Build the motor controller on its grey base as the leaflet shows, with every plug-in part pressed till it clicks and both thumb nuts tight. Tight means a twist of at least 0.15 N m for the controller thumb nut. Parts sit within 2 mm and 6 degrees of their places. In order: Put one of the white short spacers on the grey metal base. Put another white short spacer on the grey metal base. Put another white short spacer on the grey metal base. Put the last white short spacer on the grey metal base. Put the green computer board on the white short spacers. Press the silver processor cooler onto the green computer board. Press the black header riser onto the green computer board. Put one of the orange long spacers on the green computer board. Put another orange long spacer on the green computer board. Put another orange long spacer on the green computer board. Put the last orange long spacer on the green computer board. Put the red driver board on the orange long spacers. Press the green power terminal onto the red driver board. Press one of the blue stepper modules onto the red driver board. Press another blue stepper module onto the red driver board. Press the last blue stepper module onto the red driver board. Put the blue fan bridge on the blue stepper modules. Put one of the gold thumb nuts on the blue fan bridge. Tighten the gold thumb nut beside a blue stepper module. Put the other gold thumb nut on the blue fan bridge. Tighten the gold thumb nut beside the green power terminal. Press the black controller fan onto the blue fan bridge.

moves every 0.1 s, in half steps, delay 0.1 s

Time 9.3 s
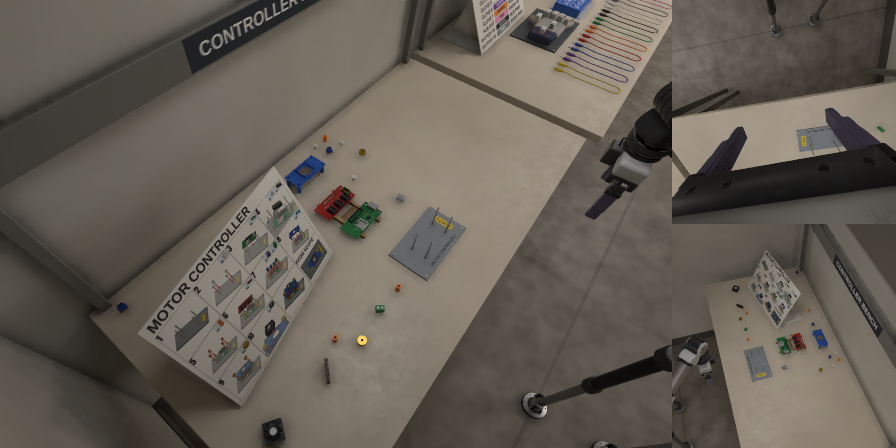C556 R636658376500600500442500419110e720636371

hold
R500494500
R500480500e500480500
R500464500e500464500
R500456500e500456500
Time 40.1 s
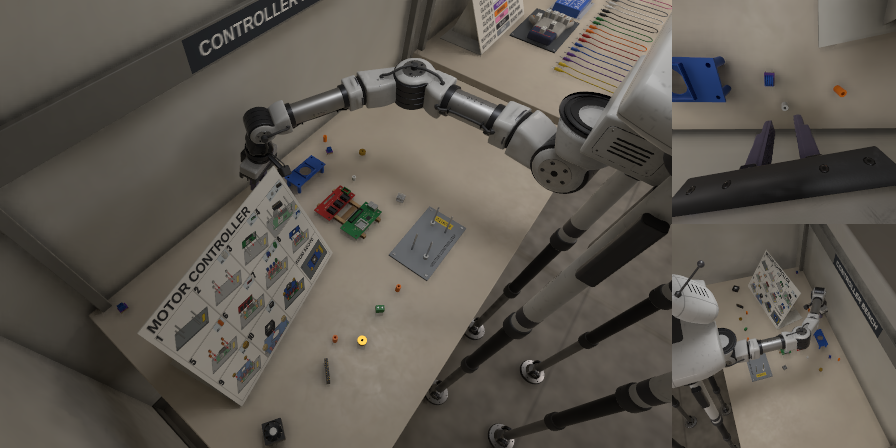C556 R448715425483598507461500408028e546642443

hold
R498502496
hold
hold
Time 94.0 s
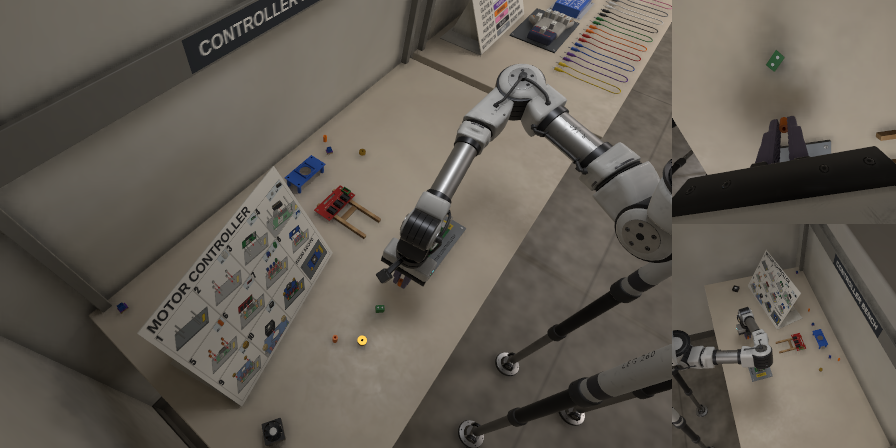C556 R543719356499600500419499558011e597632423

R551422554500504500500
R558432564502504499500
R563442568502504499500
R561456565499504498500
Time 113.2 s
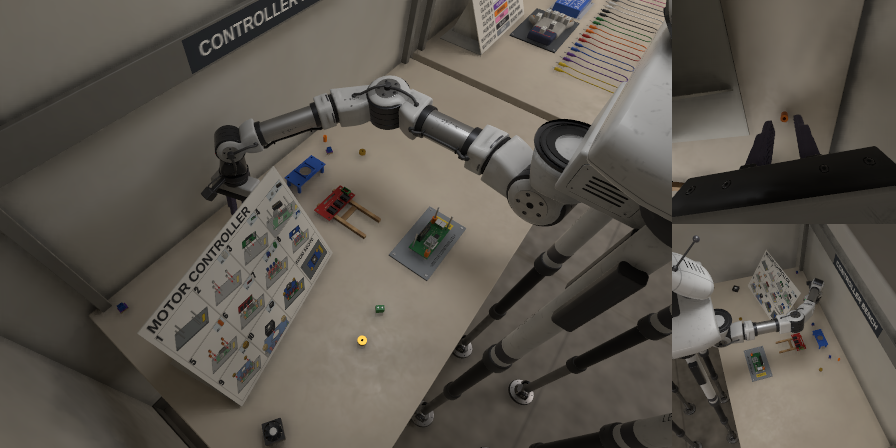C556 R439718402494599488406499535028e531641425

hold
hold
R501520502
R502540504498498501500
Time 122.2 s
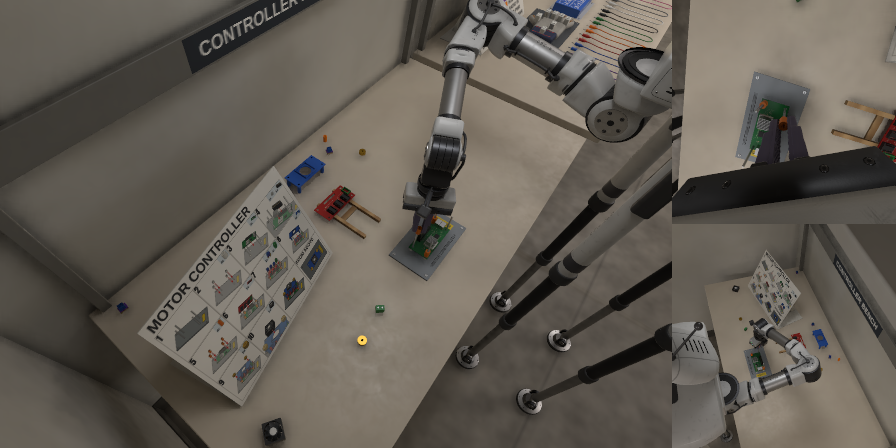C556 R555705384497599486401499515011e586622475

R500516500
R500532500
R500548500
R500556500
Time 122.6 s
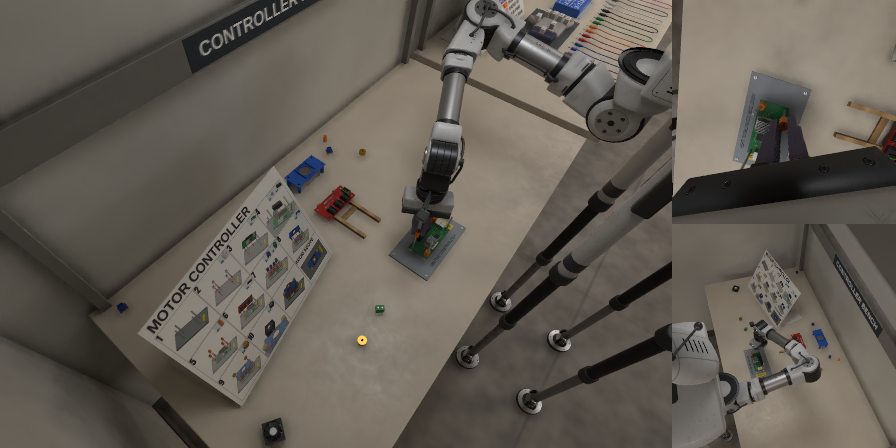C556 R555710384497599486401499515011e585624475

R500552500
R500538500
R500522500498500501500
R500512500
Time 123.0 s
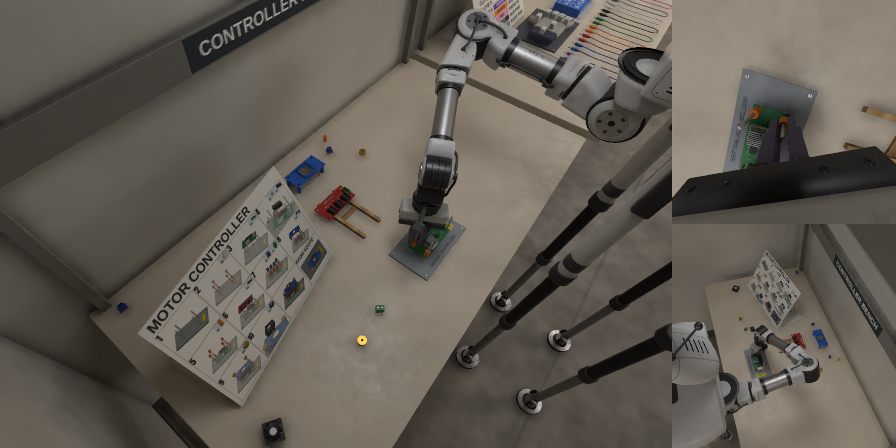C556 R555720384497599486401499515011e583630474

R500506500
R500504500
hold
hold
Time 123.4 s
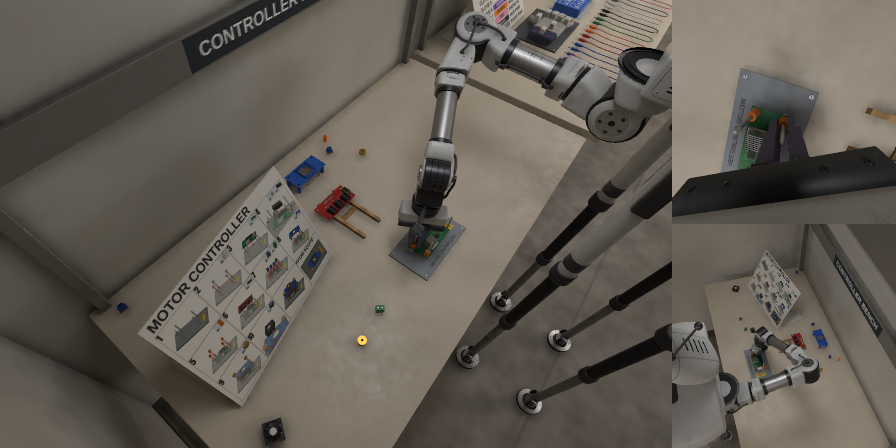C556 R555722384497599486401499515011e583632474

R500500500500500500510
R500500500500500500508
hold
hold
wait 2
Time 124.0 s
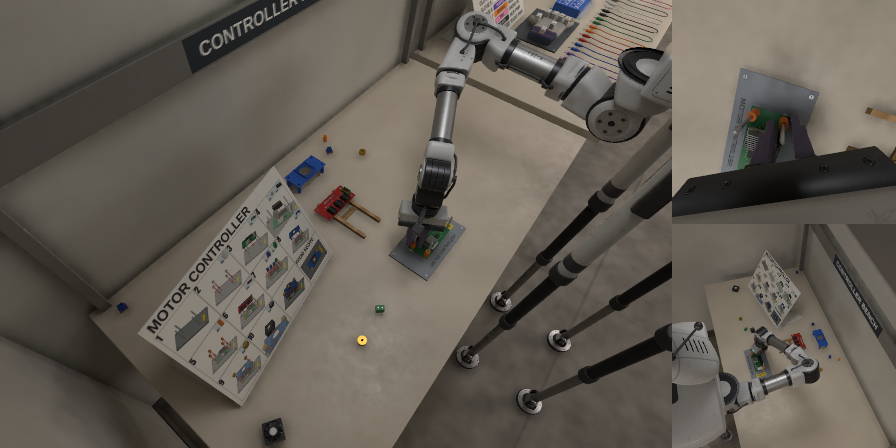C556 R555722384497599486401499515019e583632474

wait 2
R500474500
R498444501500500500509
R498416501502498499500
R495406507502496499500
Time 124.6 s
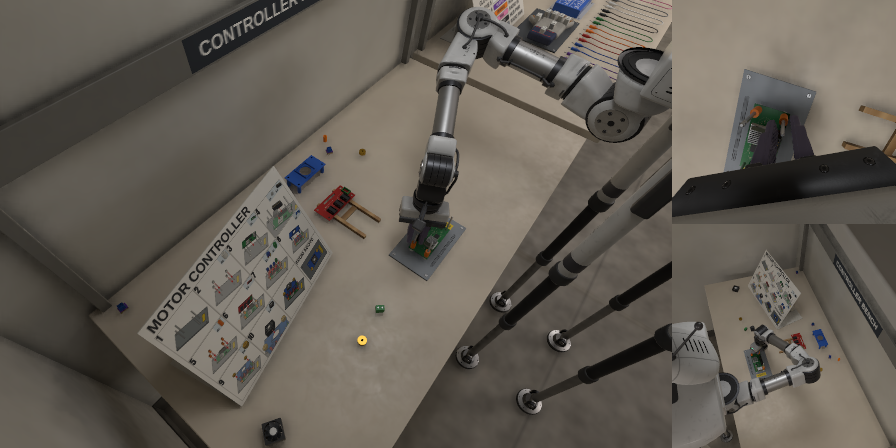C556 R555716384496599486401499515019e584628475

R482420533502488499500
R468446562504478500500
R455478583506472499500
R449500592506472499500
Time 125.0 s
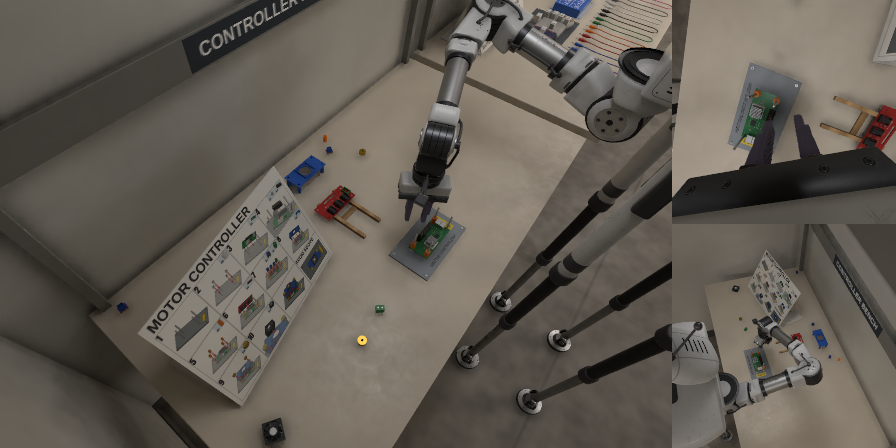C556 R551699391498599487400499506028e590619479

R448512594507474500500
R448512594507474500500
R446512595507474500500
R446512595505474501500
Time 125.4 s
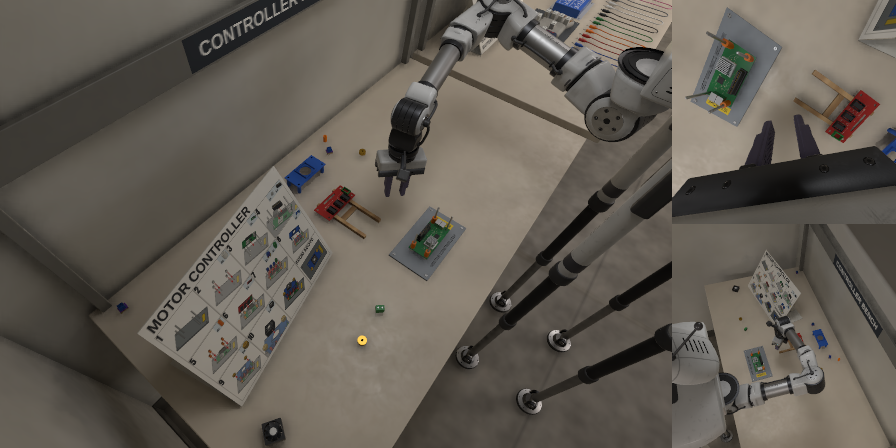C556 R539700411500600492401499485028e595622485

R448512594505472501500
R448512594506472503500
R446512595508474502500
R446510595508474502500
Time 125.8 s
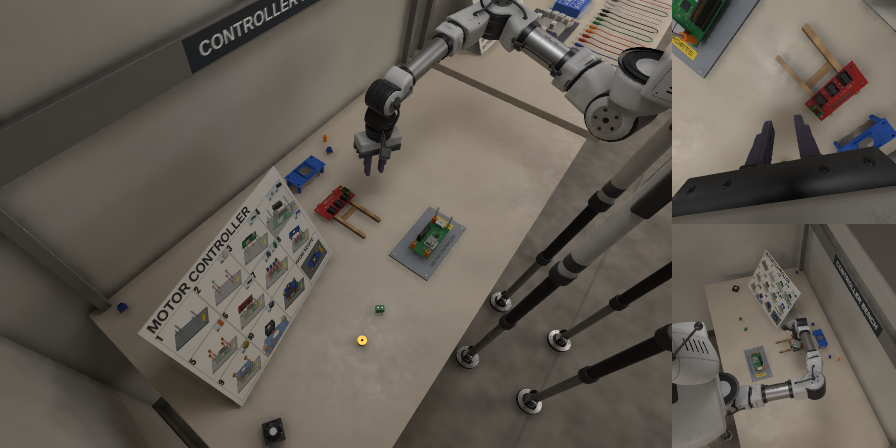C556 R527703432500600496406499465028e598625488

R445510594506472503500
R445512594505472504500
R445512594505474504500
R445510594506474506500
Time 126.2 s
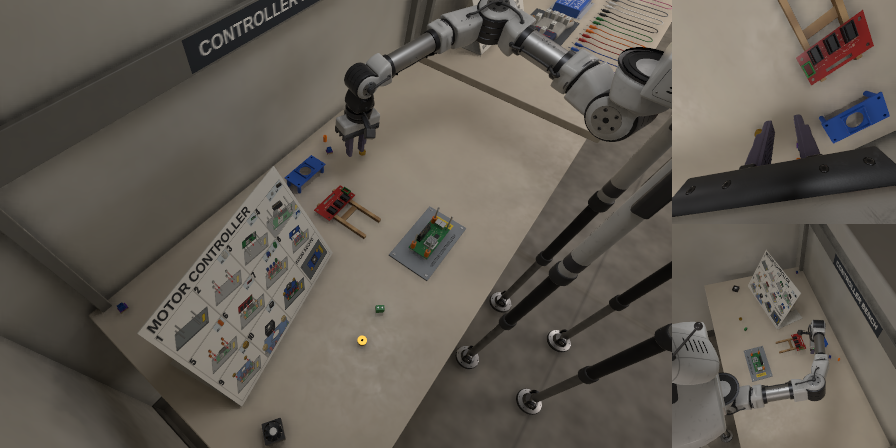C556 R516705450499600500414499449028e597629488

R445512594507472505500
R445514594507472505500
R447526588506474506500
R452538581504474507500
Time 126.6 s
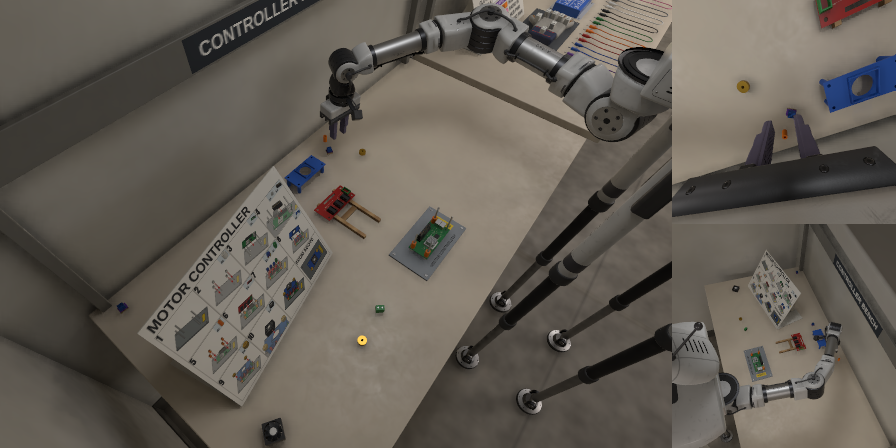C556 R503708473495600504428500431028e594634486

R466546554503476505500
R481544527505482504500
R491526508505490504500
R497508502
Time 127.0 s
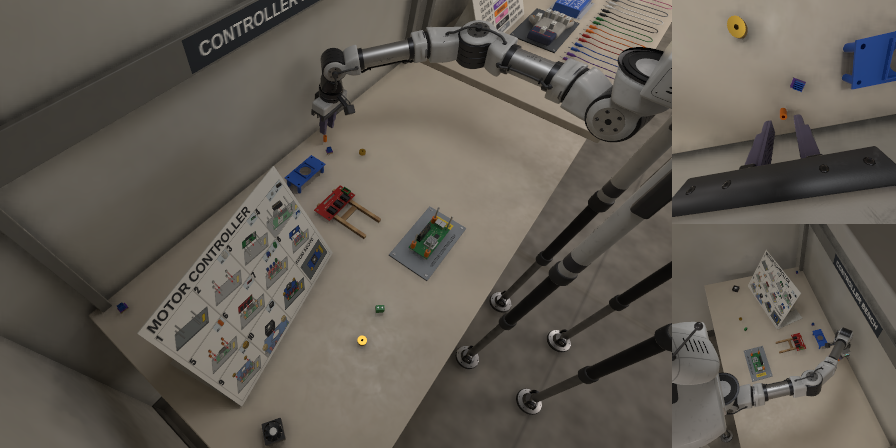C556 R495716485492600505439499420028e590642482

hold
R500500500500500500500
hold
hold
R500522500
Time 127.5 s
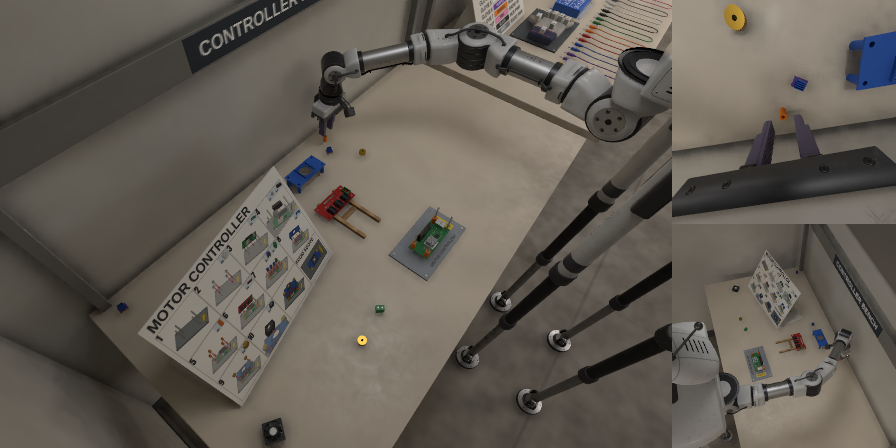C556 R495718485491599506442499419028e590642482

R503542501
R502544499
R500532500
R500516500
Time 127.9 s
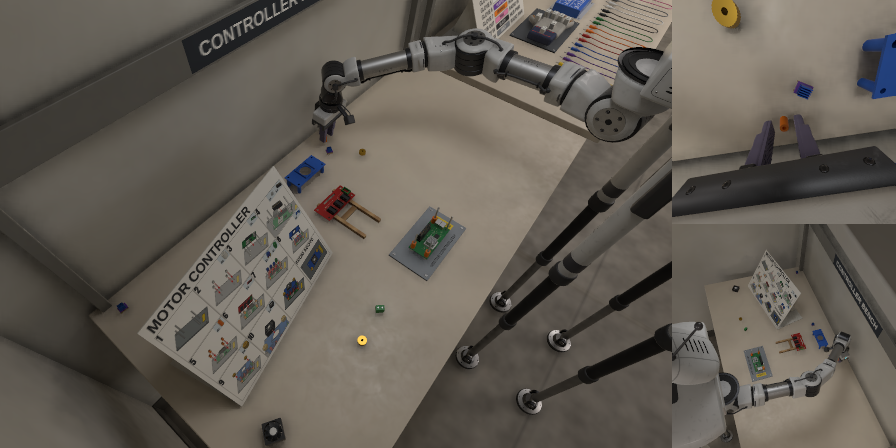C556 R495725485491599506442499419028e589646481

hold
hold
R500500500500500500472
hold
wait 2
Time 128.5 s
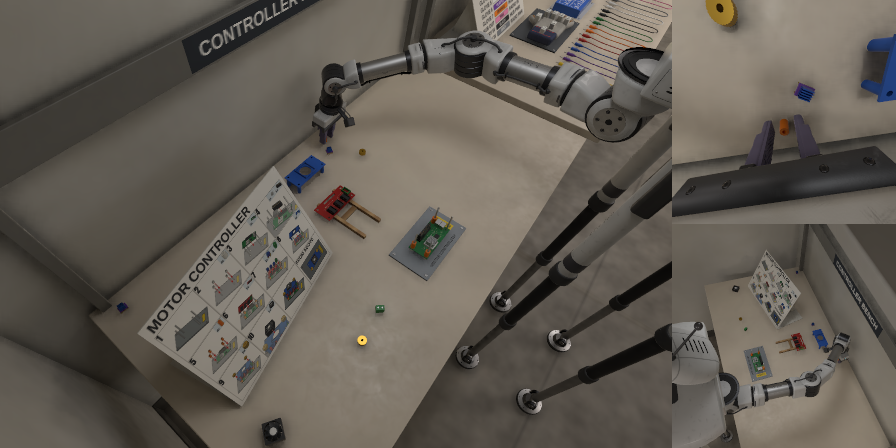C556 R495727485491599506442499419028e589647481

hold
hold
hold
hold
R502474499
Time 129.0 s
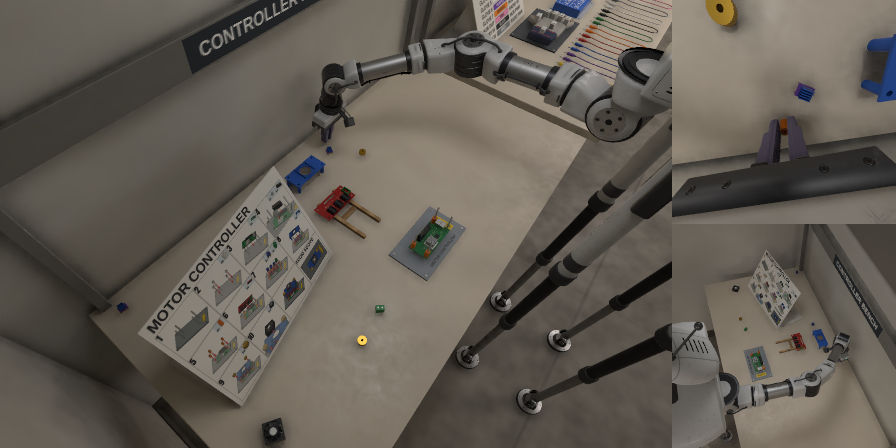C556 R495727485491599506442499419011e589647481

R505450493
R525438472
R547442450
R562454435499502498500
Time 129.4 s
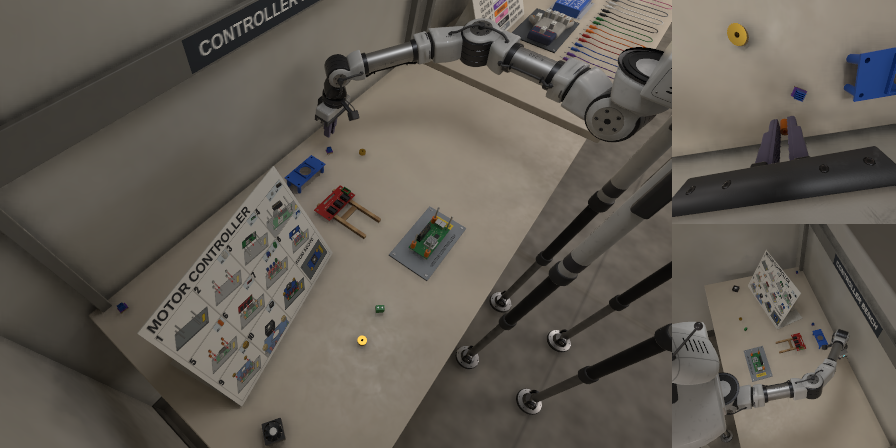C556 R499716481490599506442499419011e592641484

R568470426
R569480424
R571482423497502499500
R571482423
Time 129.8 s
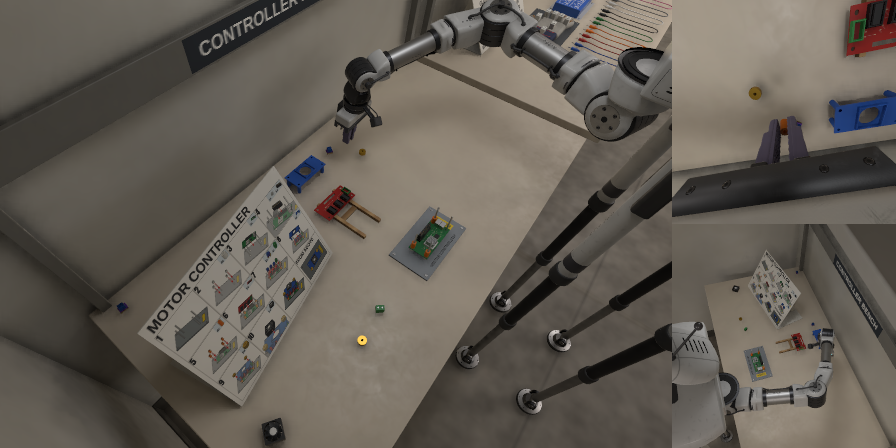C556 R514710466490599506441499419011e602632492

R571482423
R571484423499502498500
R571484423
R571484423
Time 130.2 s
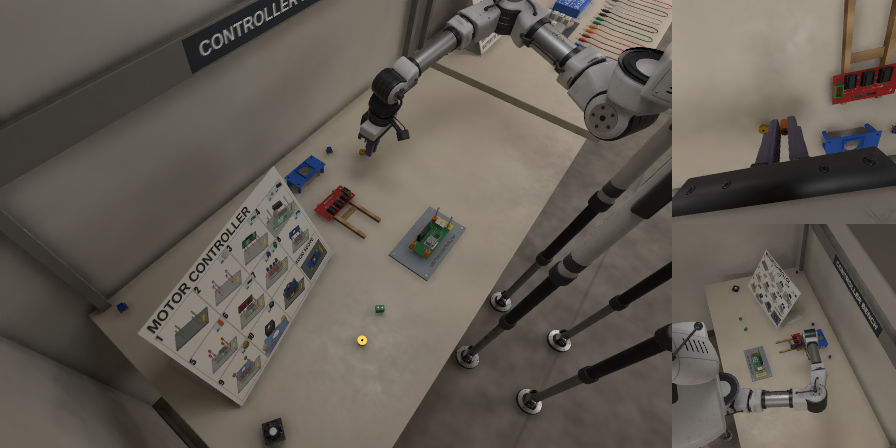C556 R529706450490599506440499420011e608626495

R570484421
R571482423499502498500
R571482423
R569484424
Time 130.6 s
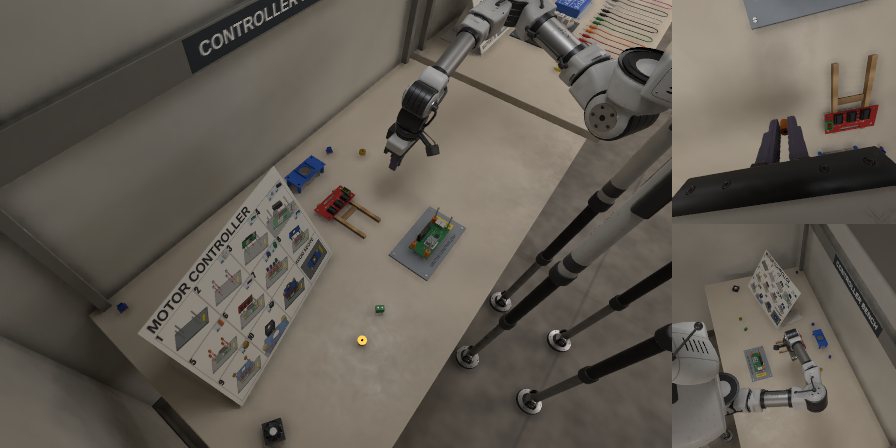C556 R545702433491599506439499421011e610620495

R569484424
R571482423500502500500
R569482424
R569484424
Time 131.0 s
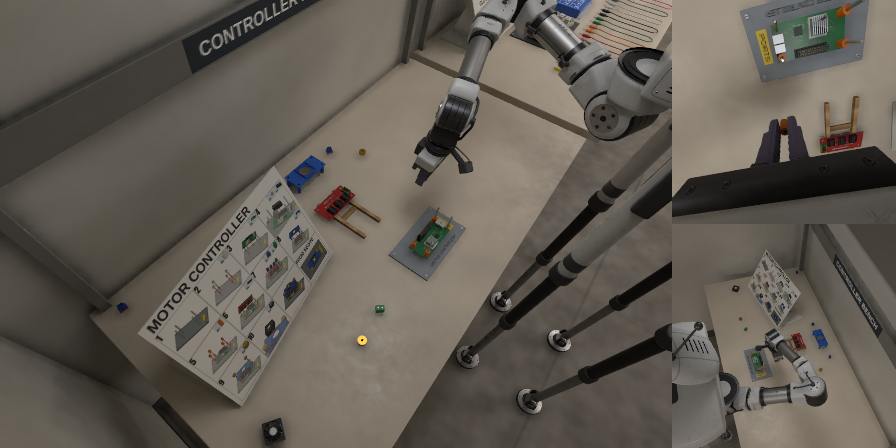C556 R561699417490599506438499421011e607616492

R569486424
R567498427499502498500
R561512433
R541530456
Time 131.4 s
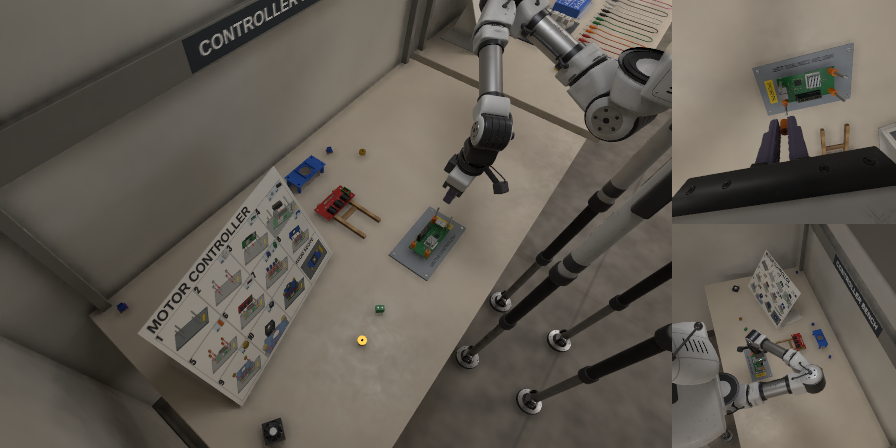C556 R574697402490599506438499422011e598613485

R519538480
R506526494
R502510499
hold
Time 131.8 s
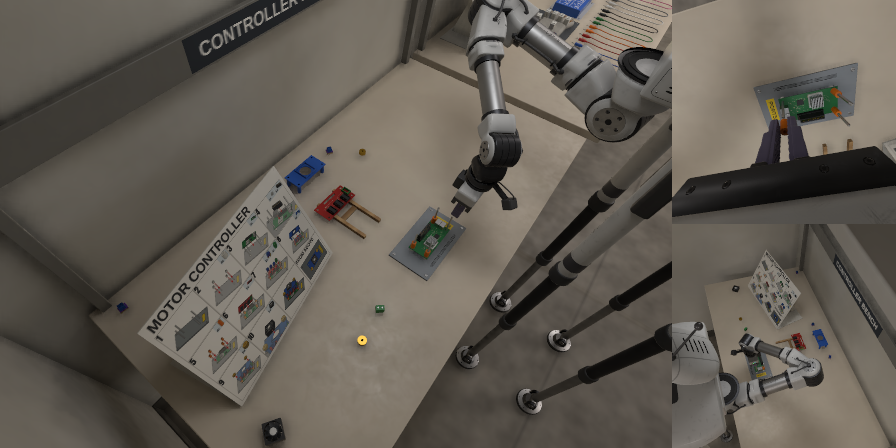C556 R580703396491599506438499422011e591616479

hold
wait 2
R498506501
R499512503500502500500
R499514503
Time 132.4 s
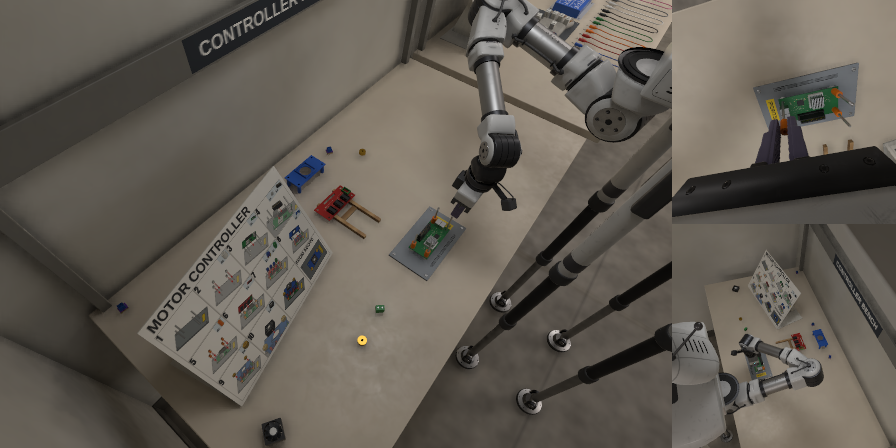C556 R580704397491599506437499422011e591616480

R500512500
R499512498
R500516500
R500532500
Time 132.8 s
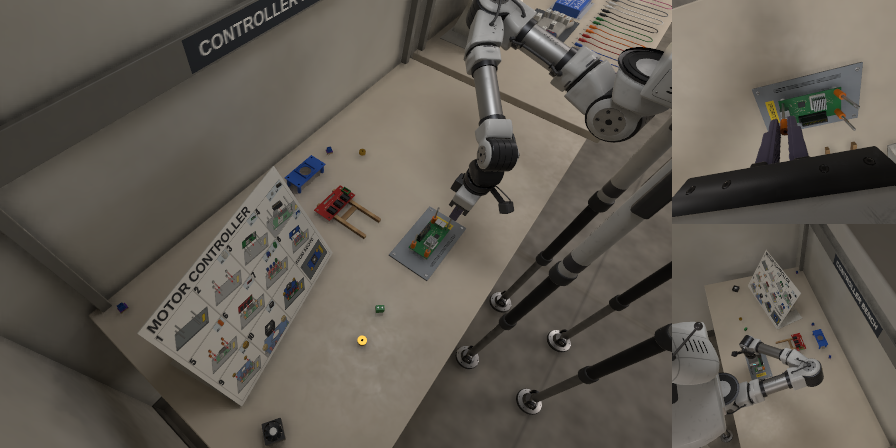C556 R580707397491599506437499422011e590618479

R500550500
R500556500
R500552500
R500538500
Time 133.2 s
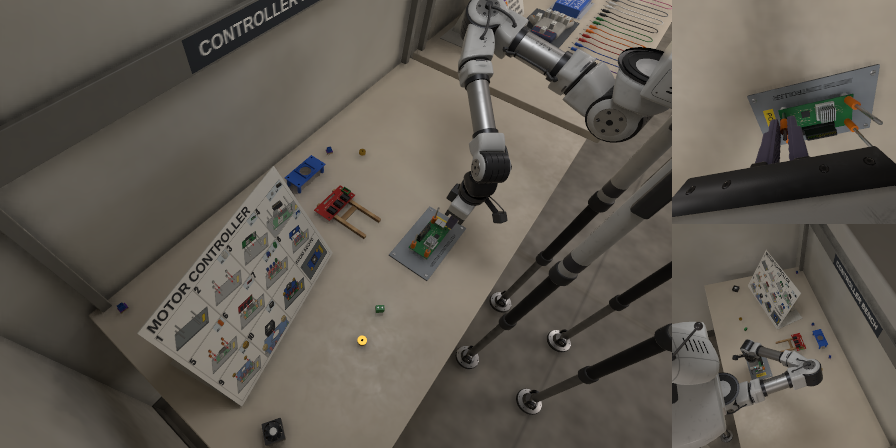C556 R580717397491599506437499422011e588624478

R499522498
R500510500
R500506500
hold
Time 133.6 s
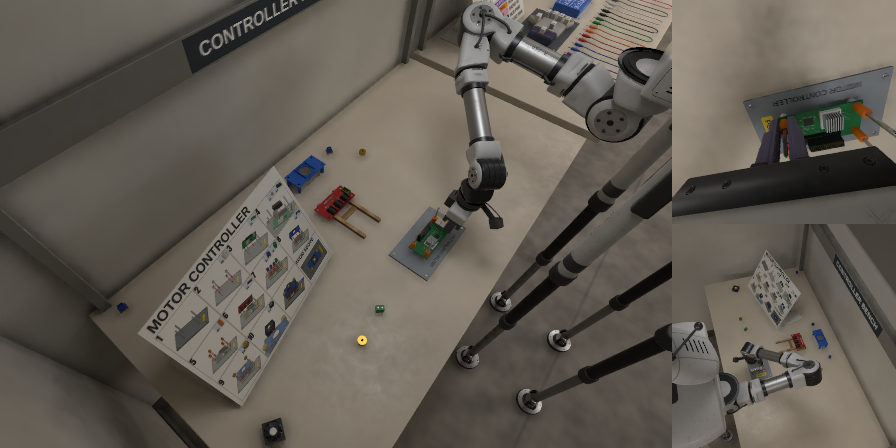C556 R580722397491599506437499422011e586628477

hold
hold
R500500500500500500510
R500500500500500500508
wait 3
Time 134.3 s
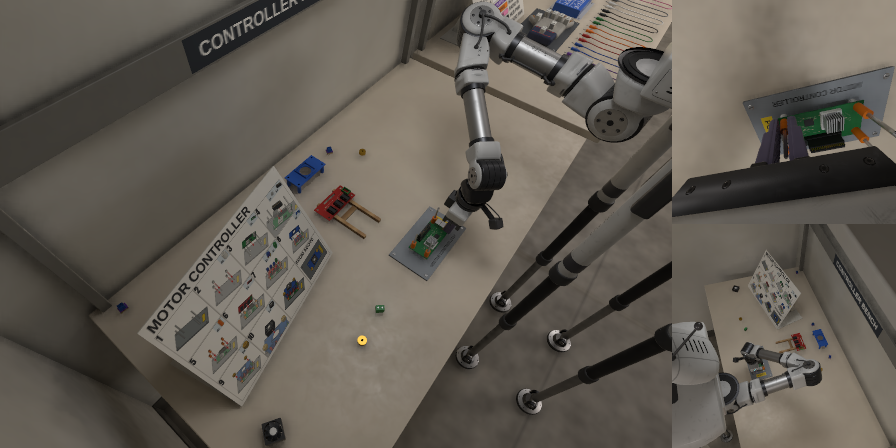C556 R580722397491599506437499422015e586628477

hold
hold
hold
R500472500
R500442500500500500540
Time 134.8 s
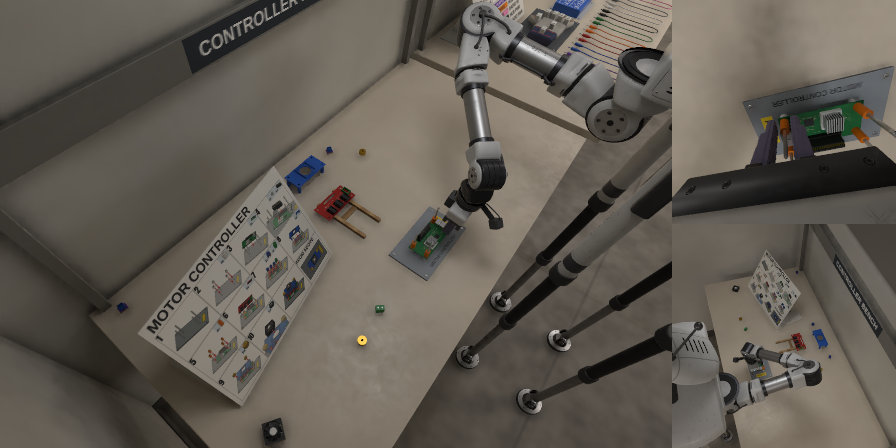C556 R580722397491599506437499422019e586628477

R498416501500502500540
R494408501500508500540
R477422508499520498540
R458446515499532498540
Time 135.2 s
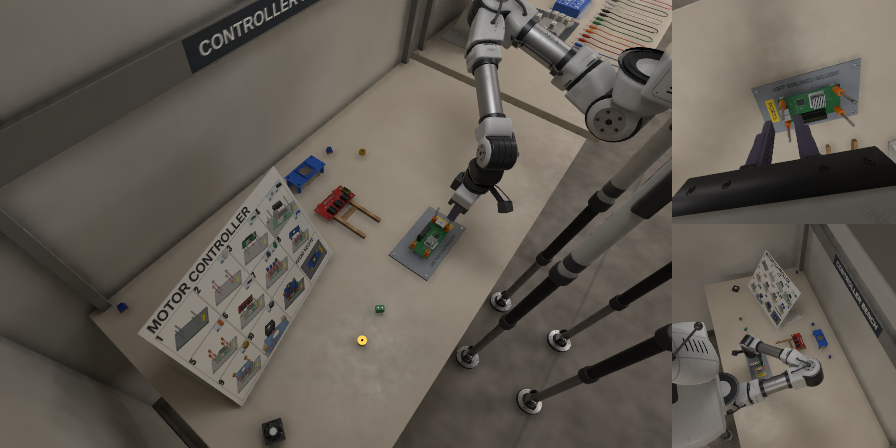C556 R579703397491599506434499425035e591617479

R440478520499538498530
R431500524499538498500
R426510524497538499500
R426512524497538499500
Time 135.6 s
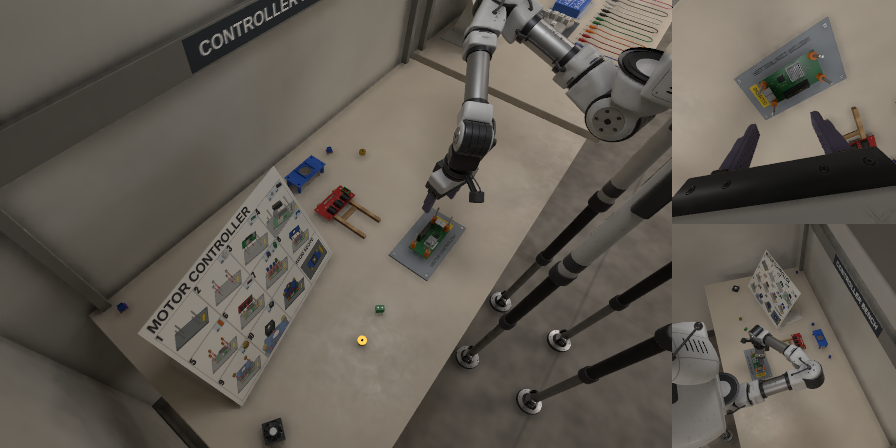C556 R568699401494600507417499444072e594614481

R426512524497538499500
R426512524497538499500
R427512526497536499500
R427512526498536501500
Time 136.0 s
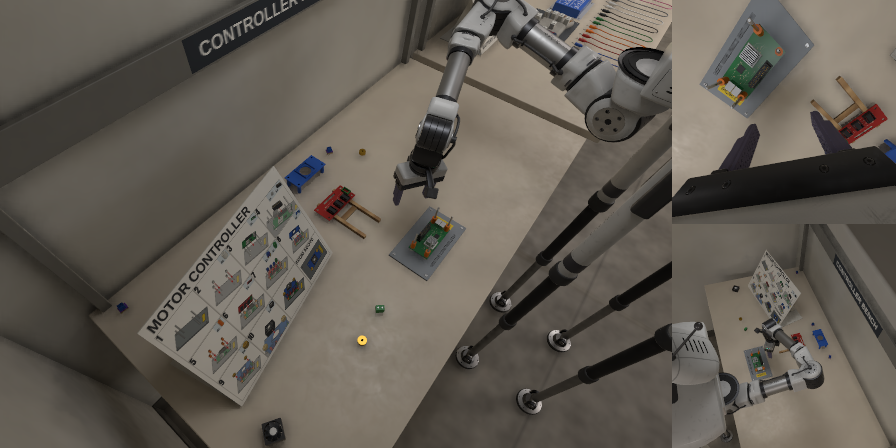C556 R549702406498600506404499473072e592618481

R426512524498538501500
R426512524498538501500
R428512523498538501500
R428512523497538502500
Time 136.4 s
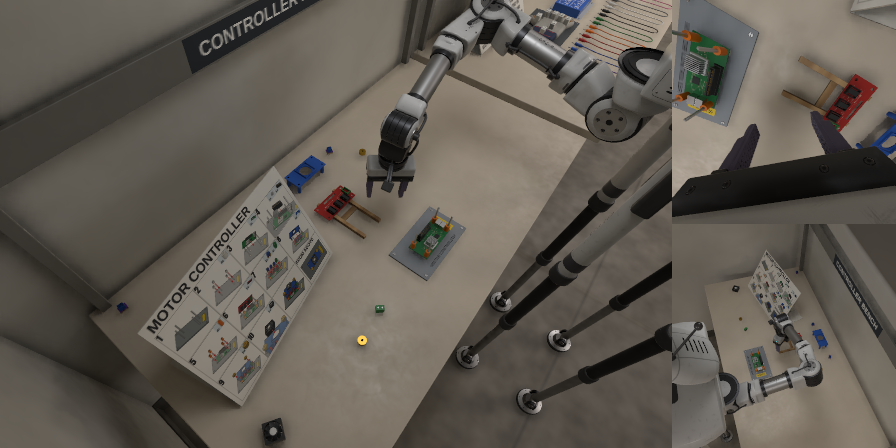C556 R535704411499600505400499498072e589622479

R426510524497538502500
R426512524498536501500
R426516524499536503500
R430522522499538503500
